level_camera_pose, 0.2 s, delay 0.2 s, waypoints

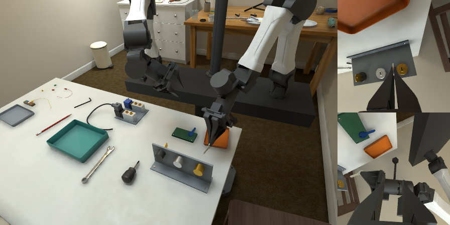R 10 386 588, 79 61 -11, 50 -53 69, 33. L 111 508 438, -50 54 -68, 76 -11 -64, 1. Camera 587, -4 64 77, 100 7 0
R502597397579561489550447569033 L528627360450554432576489436001

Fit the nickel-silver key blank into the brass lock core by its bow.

R503597397579561489550447569033 L526627356458553426587500451000
